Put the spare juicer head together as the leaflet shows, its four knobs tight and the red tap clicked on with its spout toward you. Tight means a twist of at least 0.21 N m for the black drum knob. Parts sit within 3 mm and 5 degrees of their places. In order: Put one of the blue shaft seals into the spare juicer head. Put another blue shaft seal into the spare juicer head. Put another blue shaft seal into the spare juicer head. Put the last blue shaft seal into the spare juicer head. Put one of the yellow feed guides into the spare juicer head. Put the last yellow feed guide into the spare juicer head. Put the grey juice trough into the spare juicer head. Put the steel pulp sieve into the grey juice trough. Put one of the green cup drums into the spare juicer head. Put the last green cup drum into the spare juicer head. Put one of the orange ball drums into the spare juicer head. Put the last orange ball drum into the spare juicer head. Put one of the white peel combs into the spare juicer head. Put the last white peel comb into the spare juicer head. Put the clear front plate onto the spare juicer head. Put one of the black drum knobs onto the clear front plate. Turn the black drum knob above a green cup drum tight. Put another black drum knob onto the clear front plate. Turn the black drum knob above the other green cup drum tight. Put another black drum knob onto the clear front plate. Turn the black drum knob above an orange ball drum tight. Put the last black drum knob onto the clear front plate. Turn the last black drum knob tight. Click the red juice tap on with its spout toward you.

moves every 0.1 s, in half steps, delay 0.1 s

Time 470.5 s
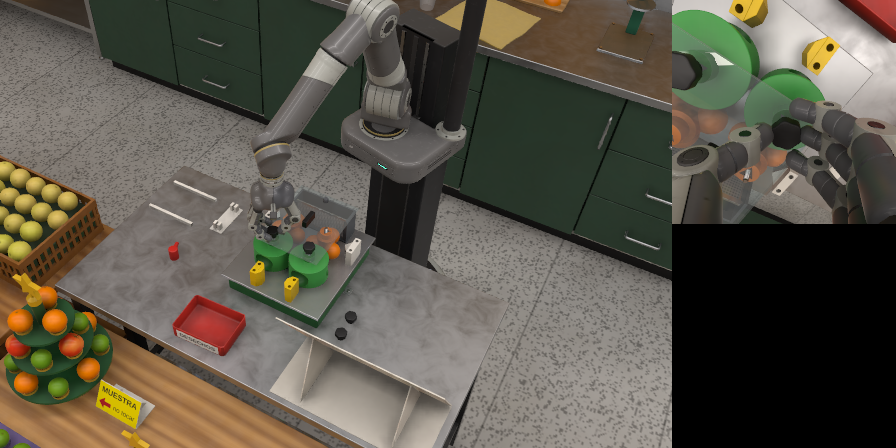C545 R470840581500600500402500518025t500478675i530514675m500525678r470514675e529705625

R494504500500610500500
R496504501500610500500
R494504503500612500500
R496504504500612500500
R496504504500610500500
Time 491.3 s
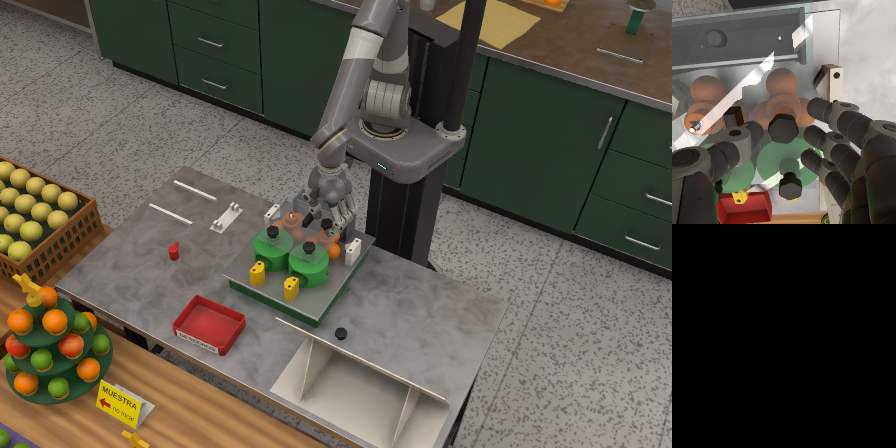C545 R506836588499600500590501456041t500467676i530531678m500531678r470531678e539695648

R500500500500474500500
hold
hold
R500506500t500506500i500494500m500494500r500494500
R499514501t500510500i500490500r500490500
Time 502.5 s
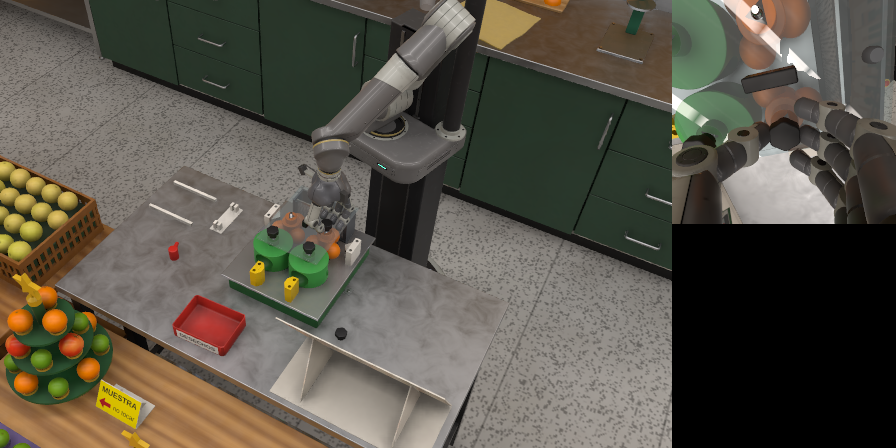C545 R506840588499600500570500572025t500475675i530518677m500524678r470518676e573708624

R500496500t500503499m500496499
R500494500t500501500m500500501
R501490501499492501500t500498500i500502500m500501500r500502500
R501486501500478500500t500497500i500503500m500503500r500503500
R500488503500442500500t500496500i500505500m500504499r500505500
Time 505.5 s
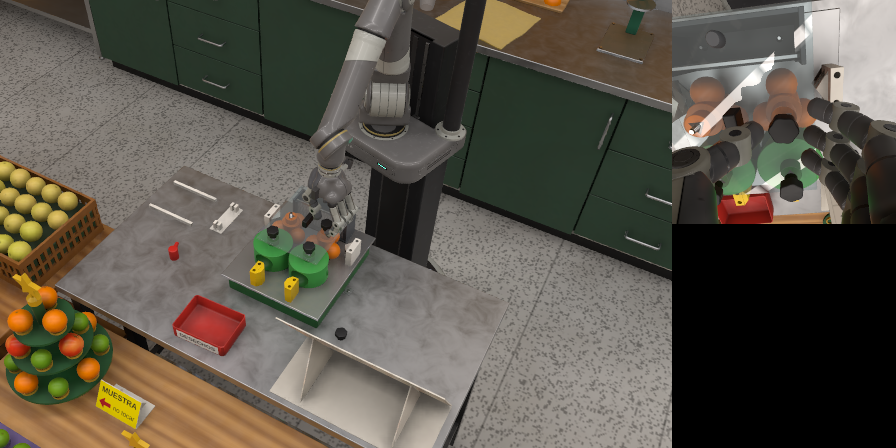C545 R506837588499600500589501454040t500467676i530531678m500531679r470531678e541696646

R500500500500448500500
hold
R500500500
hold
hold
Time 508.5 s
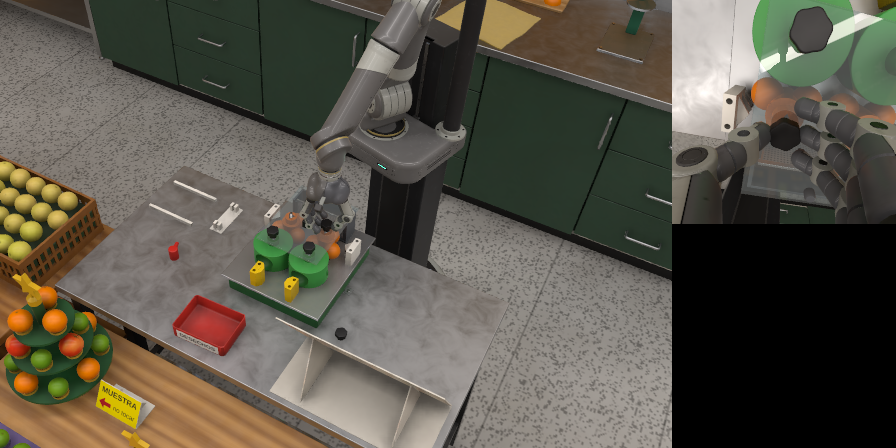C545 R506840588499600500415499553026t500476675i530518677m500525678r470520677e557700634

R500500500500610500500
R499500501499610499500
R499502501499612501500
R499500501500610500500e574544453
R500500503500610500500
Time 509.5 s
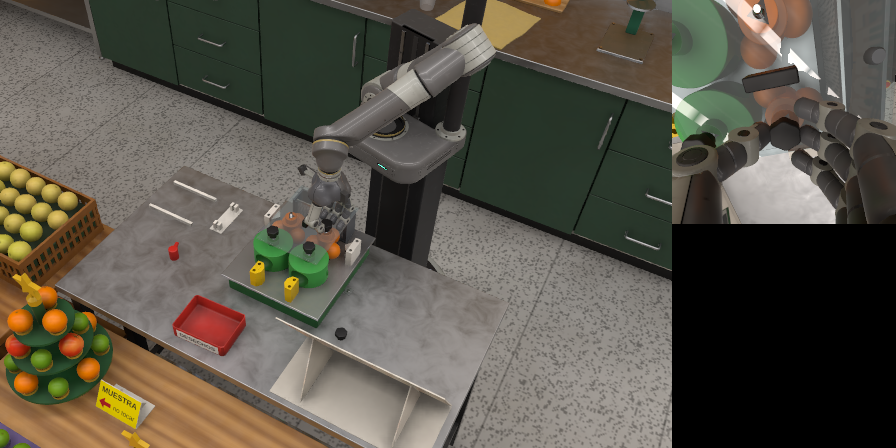C545 R505840588500600500570500571026t500476675i530518677m500525678r470520677e585719615

hold
Rt500505499m500495499
R501498501t500502500m500498500
R501494501t500499500i500501500m500501500r500501500
R501492501500492500500t500498500i500503500m500502500r500503500
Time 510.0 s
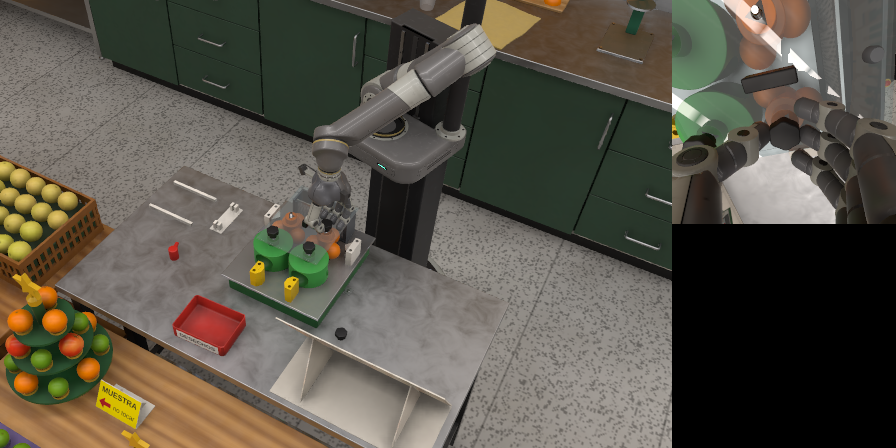C545 R506840588499600500570501572027t500474676i530518677m500525679r470520677e586719615

R500488500500478500500t500497499i500504500m500504499r500504500
R500488500500440500500t500496499i500505500m500505499r500505500
R499492501500406500500t500494500i500509501m500505500r500507501
R499496501500392500500i500509501r500507501
R500498500501388501500e426448552
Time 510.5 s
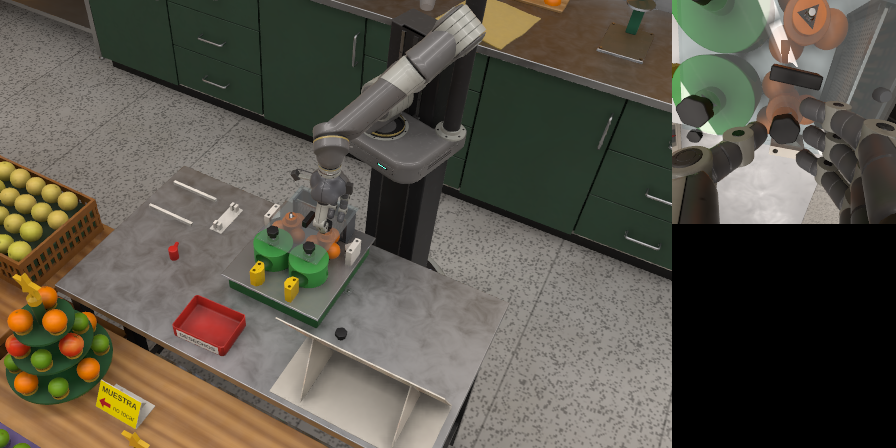C545 R506837588500600500512500599038t500469676i530527678m500531678r470527677e575708625

R500498500501390501500
R500498500500390500500r500502500
R499500501500390500500i500503501
R499500501501390501500t500499500
R500500500501390501500i500501500
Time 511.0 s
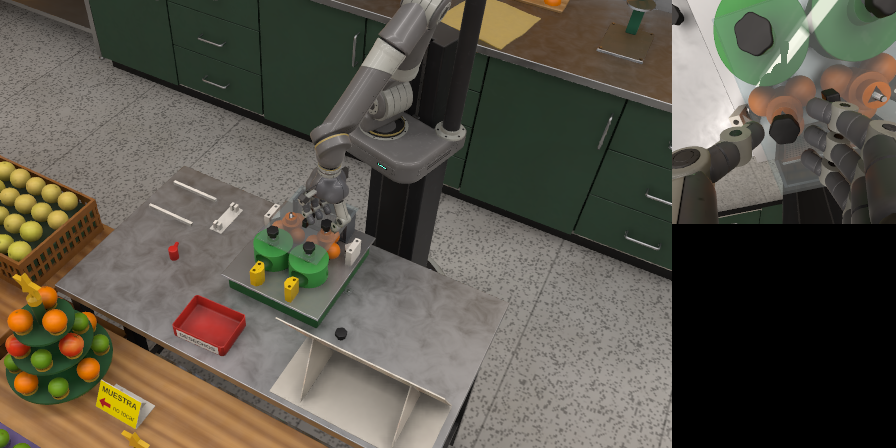C545 R506837588499600500418499557040t500467676i530531678m500531678r470531678e557699637

R501500499501390499500
R500498500501392499500
R500498500500394500500
R499500501500396500500r500501501
R499502501500396500500
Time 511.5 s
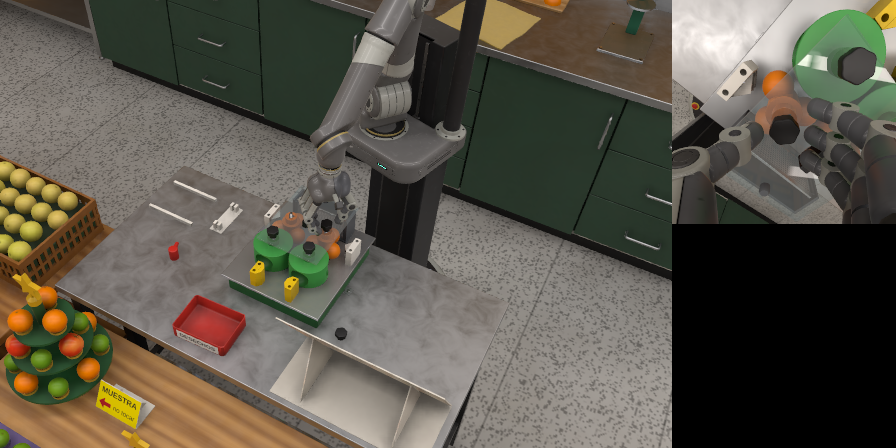C545 R506837588499600500409499458041t500467676i530531678m500531678r470529677e548696642

R499500499500396500500r500502501
R500500500501398501500e494500503
R501500501501400501500
R501500501501400499500
R499500501501400499500
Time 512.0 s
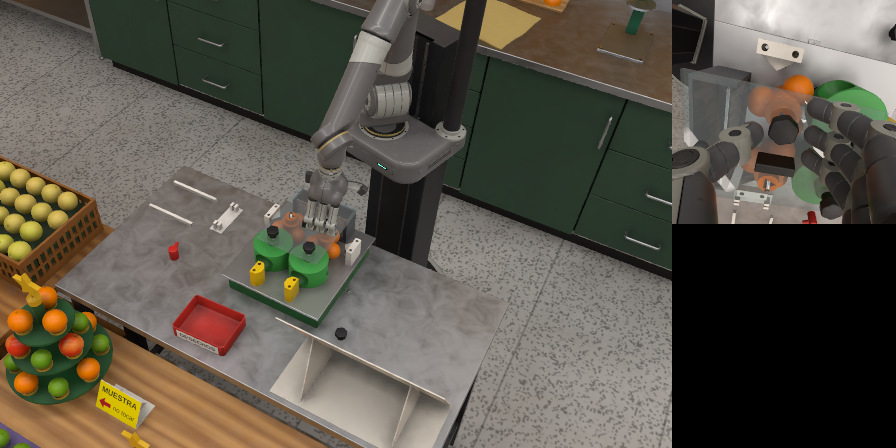C545 R506837588499600500486500401041t500467676i530531678m500531678r470531678e545696644

R499500499500400500500
R500500500501400501500
R500498500501402501500
R500500500501404499500
R500500500501404499500
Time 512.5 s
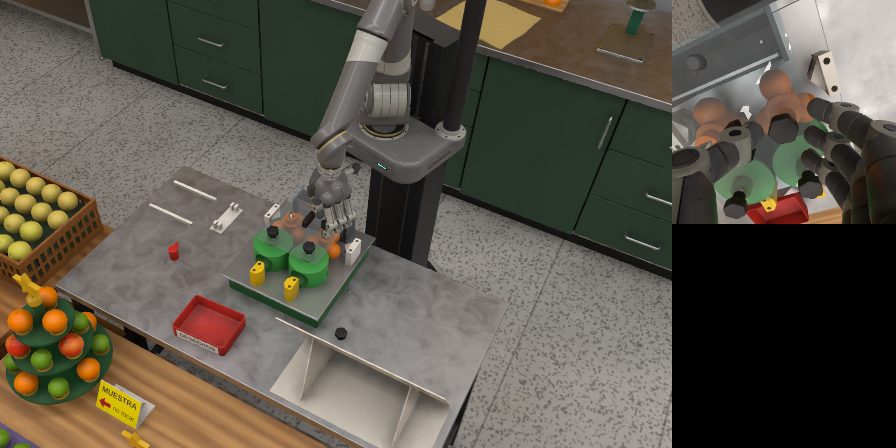C545 R506837588499600500573500432041t500467676i530531678m500531678r470531678e542696645

R500500500500404500500
R500500500500430500500
R499500501500470500500
R500500500
hold
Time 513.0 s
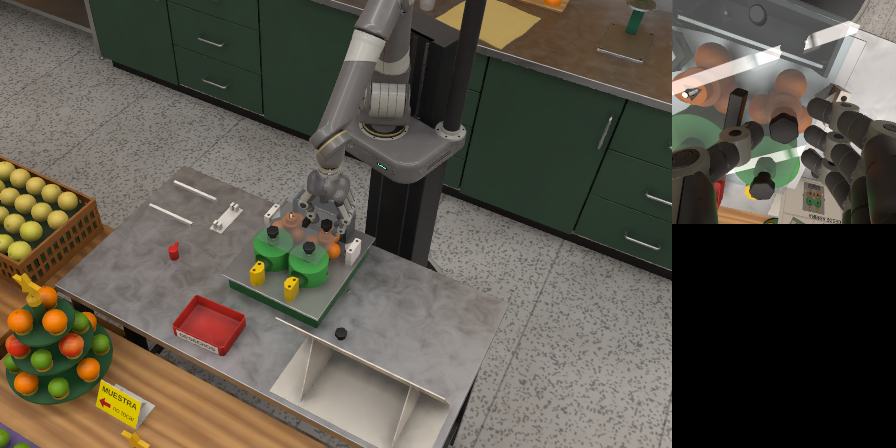C545 R506837588500600500597500476041t500467676i530531678m500531678r470531678e541696646

Rt500501500i500499500m500499500r500499500
R500504500t500509500i500491500m500490500r500490500
R500510500t500512500i500488500m500487500r500488500
R500514500t500512500i500488500m500487500r500488500e506504483
R500512500500502500500t500502499i500499499m500498499r500499499
R500510500500508500500t500508497i500499499m500495498r500498499
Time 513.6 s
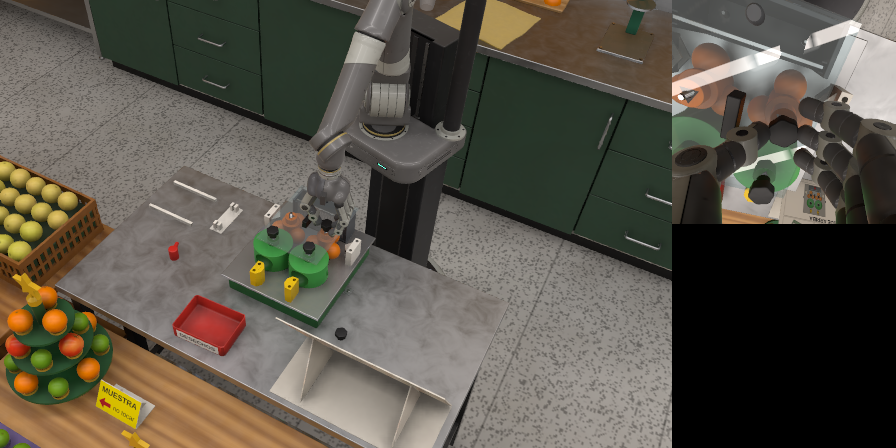C545 R506839588500600500597500476025t500474676i530520678m500523679r470520678e542696643

R500508500500514500500t500515493i500497497m500492496r500496497
R500504500500522500500t500518493i500494497m500490496r500493497
R501504501500530500500t500518493i500493498m500488496r500493497
R503502500500532500500t500516494m500487496r500496499
R504502499500534500500
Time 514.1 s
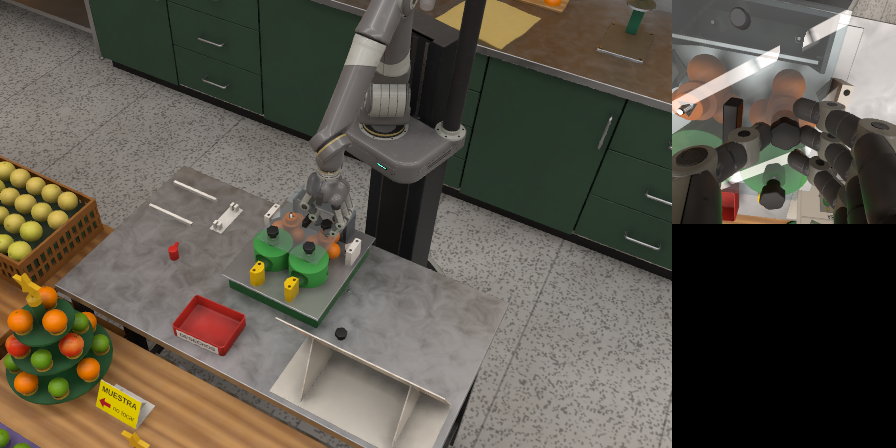C545 R505840588499600500590500457024t500477674i530515675m500525678r470514675e542696642

R504502499500534500500
R504502499500534500500
R504502499500538500500
R503502497500562500500
R503502497500588500500
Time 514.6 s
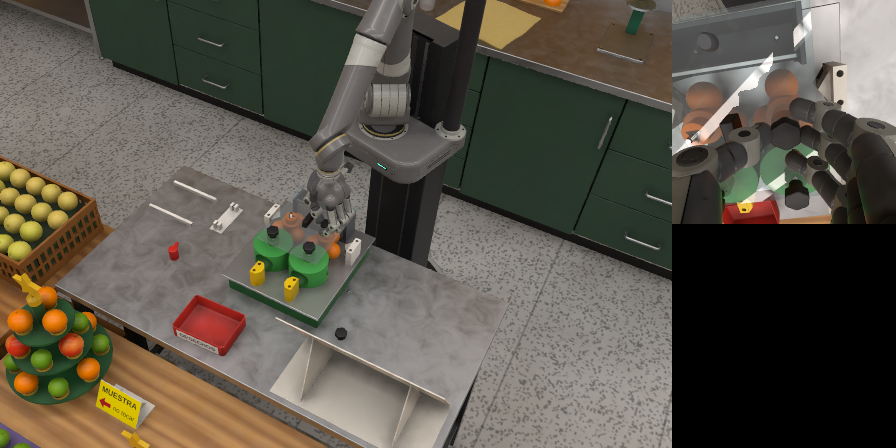C545 R505840589500600500569500428024t500477674i530514675m500525678r470513675e543697642

R503502497500600500500e517504489
R503502497500604500500
R503502497500606500500
R501502496499606501500
R501502496499606501500
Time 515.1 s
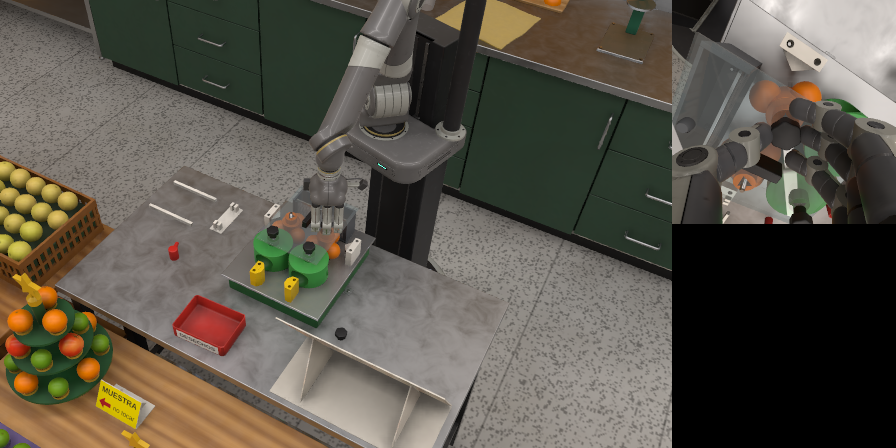C545 R506840589500600500479500402024t500477674i530513675m500525678r470513675e547697640

R501502496500604500500e524506482
R499502496499606499500
R499502496499610501500t500515495m500485496r500499500
R499502496500610500500e536510477
R497502497499610499500
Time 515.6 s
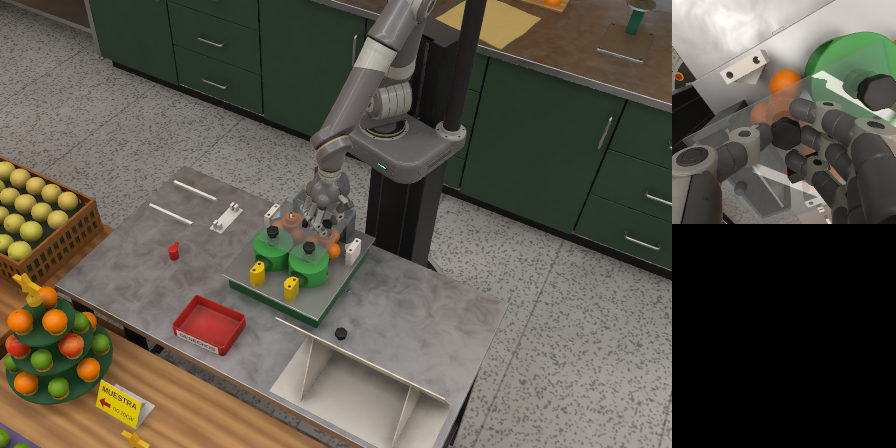C545 R506840589499600500406499467024t500477674i530513675m500525678r470513675e554699636

R497504497499610501500
R496504499500610500500e554522464
R496502499500612500500
R497502500500612500500
R497504500499610501500
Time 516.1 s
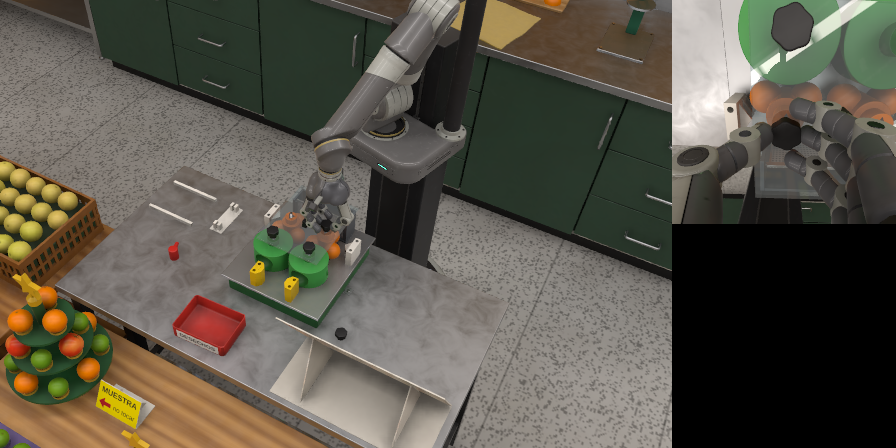C545 R506840588499600500425499566024t500478675i530513675m500525678r470512675e569705627

R497504503499610501500
R497502503499612499500
R497502503499612499500
R499504504500610500500
R500504503500612500500
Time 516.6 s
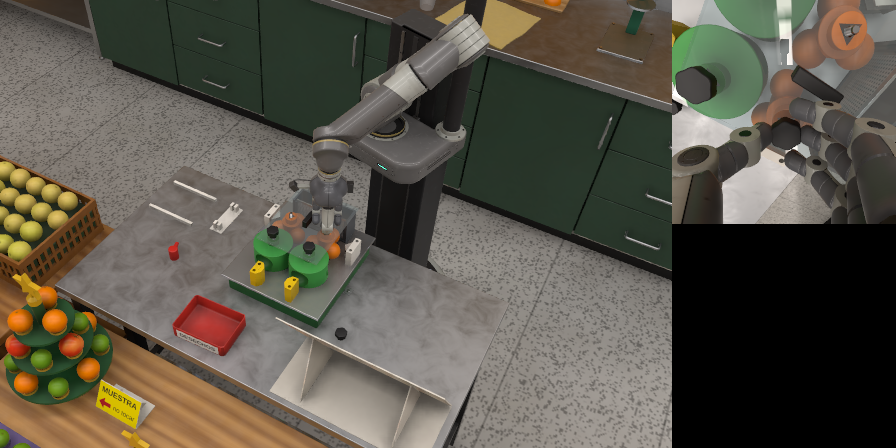C545 R506840588499600500520500598024t500477675i530513675m500525678r470512675e587720614

R500502503500612500500
R501502504499612499500
R503504503497612500500
R503504503500612500500e536580462
R503502503500588500500t500516494i500499500m500483495
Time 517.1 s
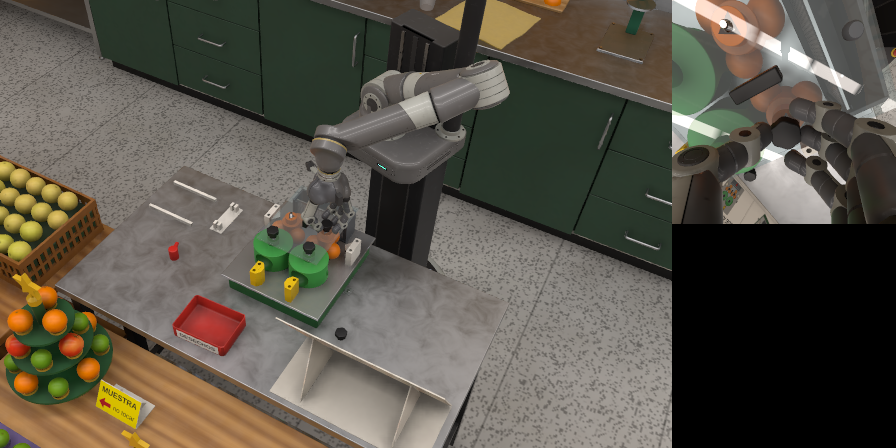C545 R505840588499600500595501531025t500477675i530513675m500525678r470512675e600742602

R500500503500472500500
hold
Ri500498500m500482495r500499500
Ri500499500m500484495
Ri500499500m500482494
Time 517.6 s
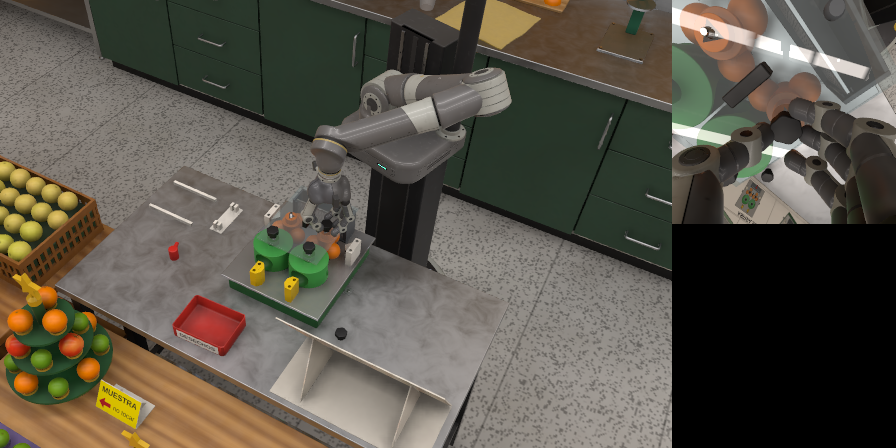C545 R506840586499600499595501533023t500479675i530513675m500525679r470512675e599740603

Rt500510497m500488497
R497498511t500502499m500497499
Rt500499500i500501500m500501500r500502500
Rt500498500i500503500m500502500r500503500
Rt500497499i500505500m500503499r500505500
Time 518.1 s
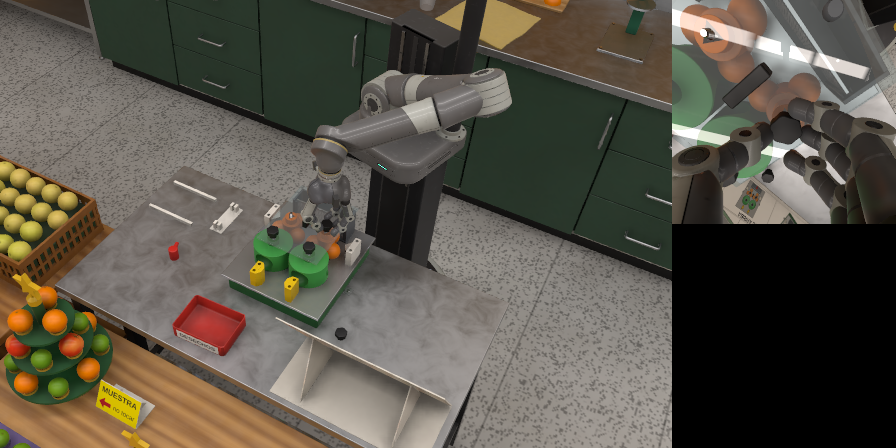C545 R505840587499600500595501533027t500477675i530513675m500527679r470512675e599740603

Rt500495500i500509501m500504500r500509501
Rt500489500i500515502m500508499r500516502
Rt500488500i500514502m500505499r500515502
R500494500t500496501i500508502m500499499r500508502
R500470500m500496500r500503502
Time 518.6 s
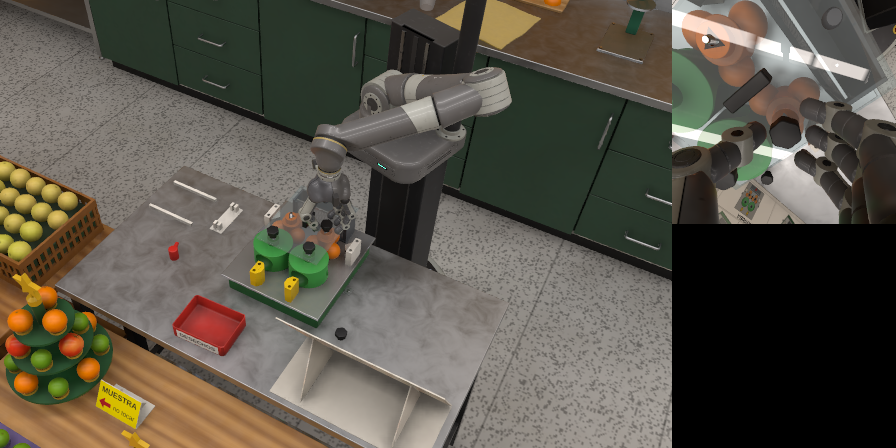C545 R505840588499600500594501533045t500466675i530528677m500534678r470528677e599739603

R503450492500498500500
R509446463500494500500t500502500
R514462434500490500500
R519502413501486499500
R520538403501484499500
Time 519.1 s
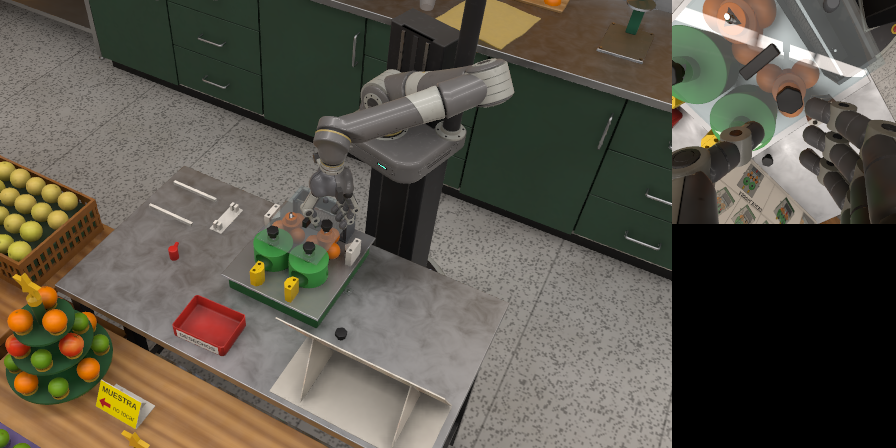C545 R507829578499600499592501538039t500468676i530529678m500530678r470529678e600738606

R522554399500484500500r500501500
R523556400500484500500i500501500
R523554400499484499500
R520556400497484500500
R520562406497484500500
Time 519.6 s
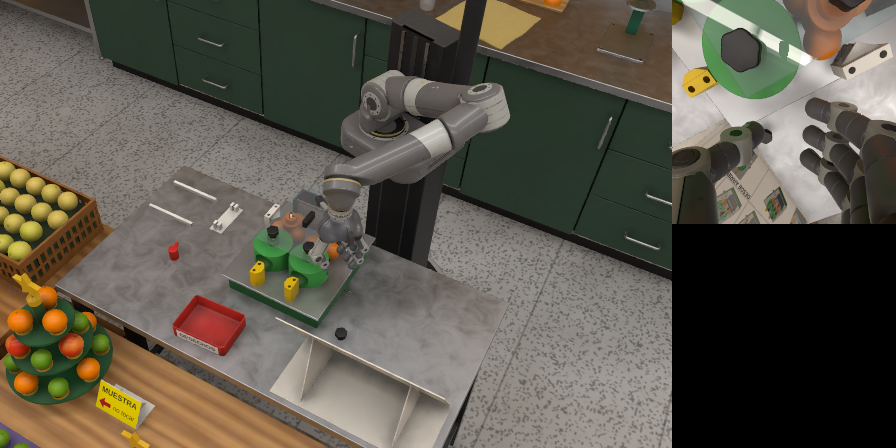C545 R513843550499600501585500552039t500468676i530530678m500530678r470530678e597751594

R520572414499486499500
R515584430497488500500
R509590449497490500500
R506584472
R502570487
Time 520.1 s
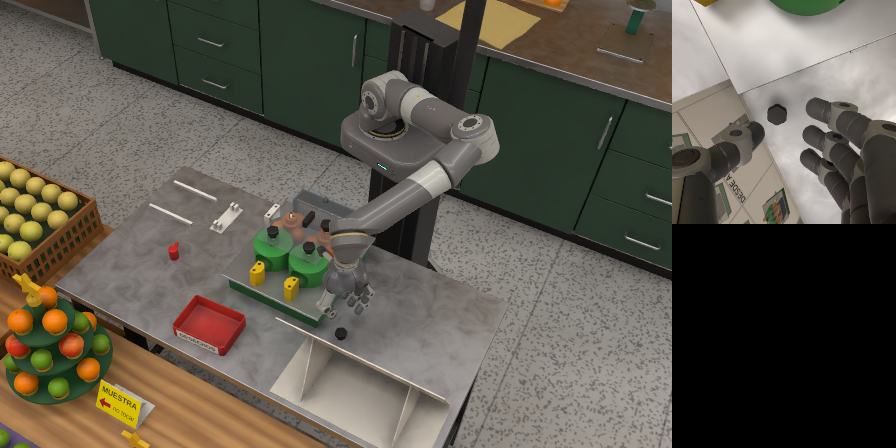C545 R517865530499600502579499562039t500468676i530530678m500530678r470530678e593768585

R499552496
R499534501
R499516501
hold
hold
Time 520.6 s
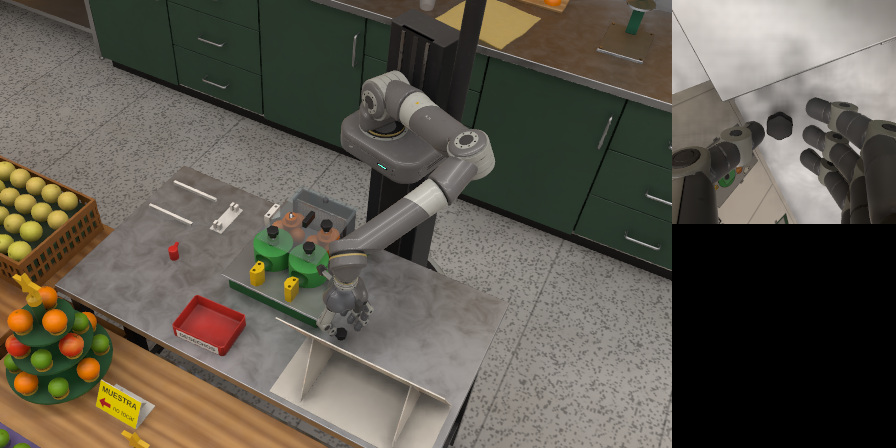C545 R517875529499600501579500562039t500468676i530530678m500530678r470530678e592773584

R500502500
R499514496
R499528490499500499500
R499530493
R499524499
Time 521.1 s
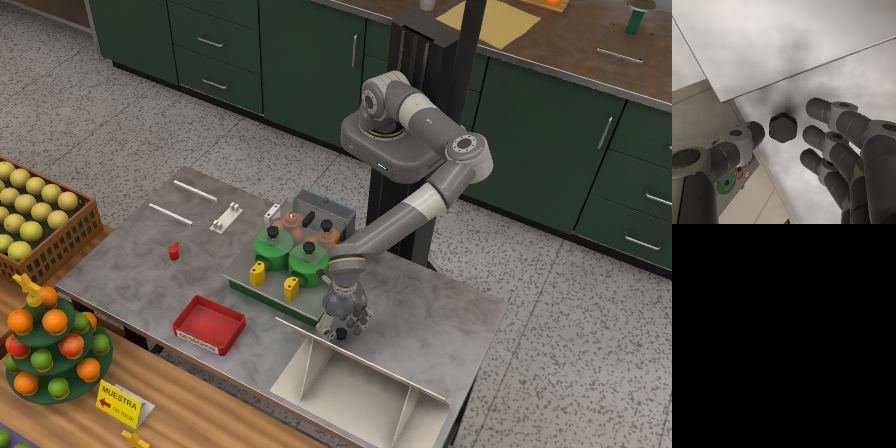C545 R517880528500600501579500562039t500468676i530530678m500530678r470530678e591776582

R500512500
hold
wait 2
Rt500504500i500496500m500495500r500495500
R500502500t500505500
Rt500505500i500495500m500495500r500494500
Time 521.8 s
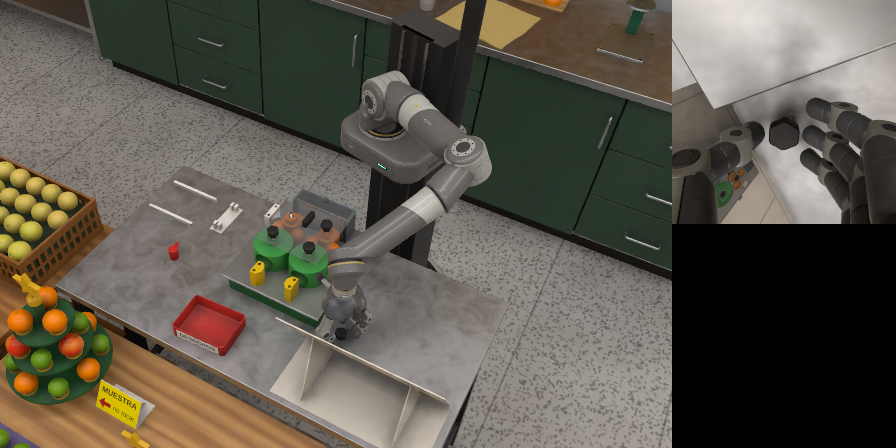C545 R517882528500600500579500562035t500469676i530528678m500528678r470528678e591777582

R500500500t500505500i500495500m500495500r500494500
Rt500505500i500496500m500495500
Rt500505500i500496500
R500494500t500502499i500501500m500498499r500499499
R500472500t500504498i500500499m500497498r500499499
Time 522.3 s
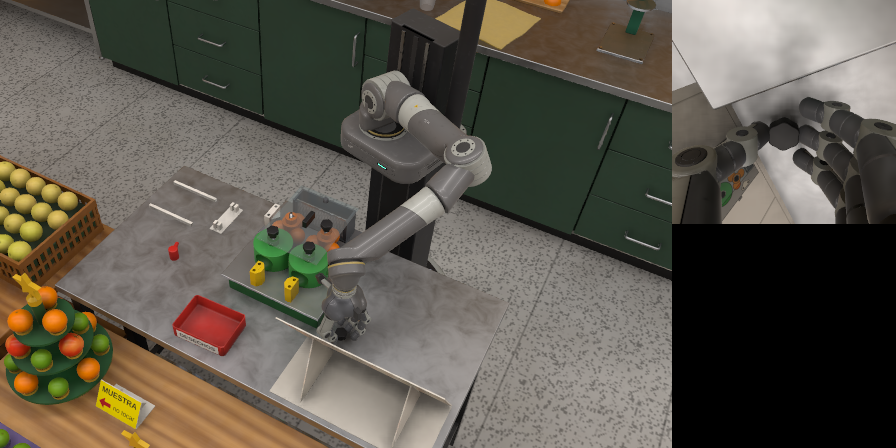C545 R517882528500600500579500562026t500474676i530522678m500524679r470521678e591776582

R500442503t500506497i500499499m500495498r500498499
R498410507500490500500
R496392513500474500500t500506498i500498499m500493498r500497499e501426521
R487388521500452500500t500505499i500498500e492410527
R481396532501434501500e480394534
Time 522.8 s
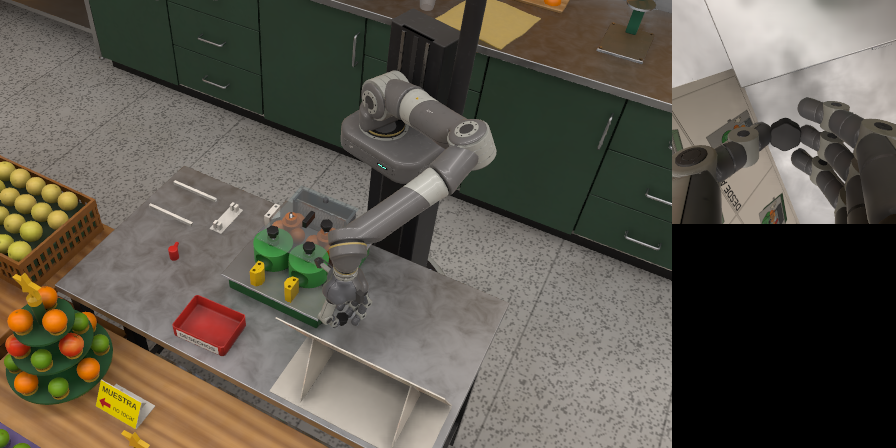C545 R516860530500600500569501572025t500476675i530521677m500525678r470519677e591758588

R481412538503422500500e471396536
R481432541503418500500e468408536
R479446539503416500500e463416536
R479456539503416500500e458422537
R478464541500416500500e457428539
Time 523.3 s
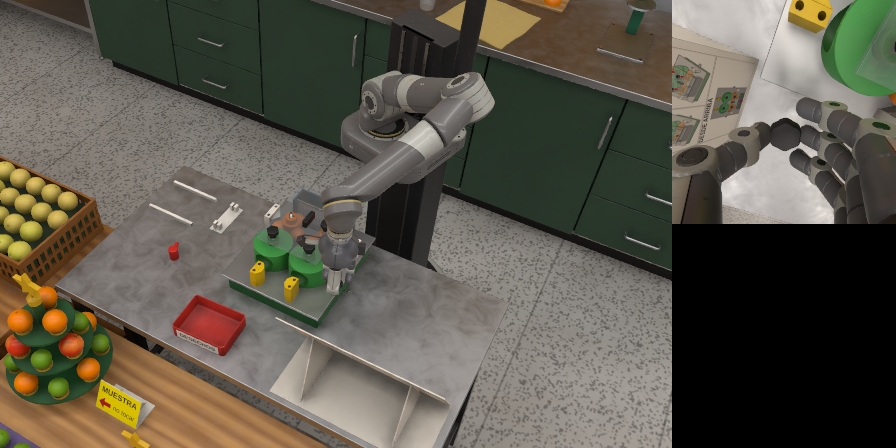C545 R511840540499600500500500600025t500476675i530520677m500525678r470518677e582732598

R478468541500418500500
R479474539503418500500
R479478539503416500500
R479480539500418500500
R479482539500418500500
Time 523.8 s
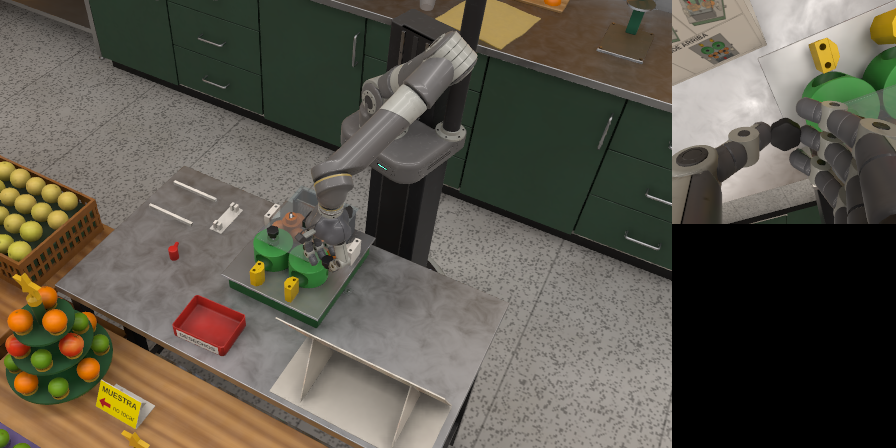C545 R505833551500600500428500569025t500476675i530520677m500525678r470518677e569715611

R479486539501418501500
R479488539501418501500
R481488541501418499500
R481490541501418499500
R479492539501418501500e464476538
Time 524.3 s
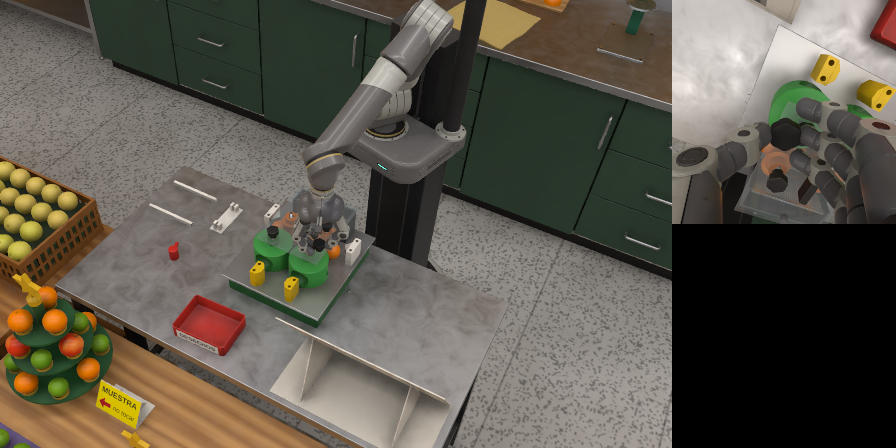C545 R500829563500600500400500496025t500476675i530520677m500525678r470518677e555704624

R479494539501418501500e468480536
R479492539501416499500e467482538
R478492541501418499500e468484536
R479492539501418501500
R482494539501418501500
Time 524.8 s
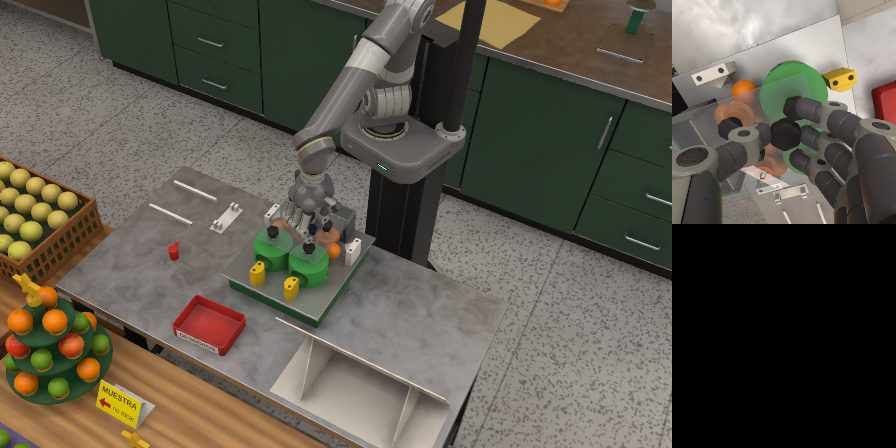C545 R494827574500600500434500425025t500476675i530520677m500525678r470518677e547699635

R479494539501418499500
R479494539501418499500
R479492539501418501500
R481492541501418501500i500499500m500491498
R479494539501418499500
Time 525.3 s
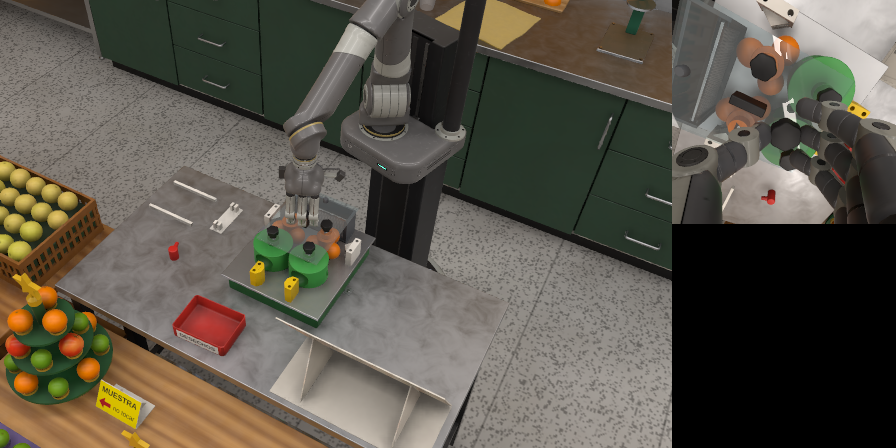C545 R489825585499600500508500400025t500476675i530520677m500525678r470518677e541696645

R479494539501418499500
R479496539501416501500
R481498538501416501500
R479506539500418500500
R480518536500420500500
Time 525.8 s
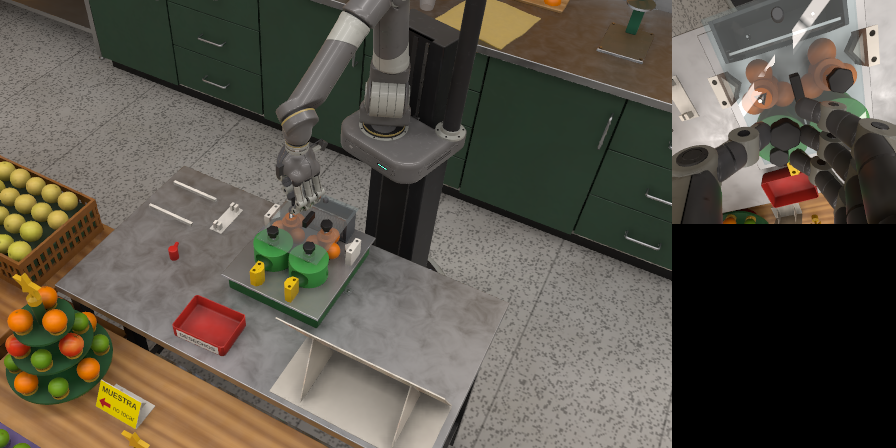C545 R484824596500600500578500437025t500476675i530519677m500524679r470518677e539695652

R484536532503436500500
R488550522503456500500
R494548508500476500500e495508457
R499536504
R501518501
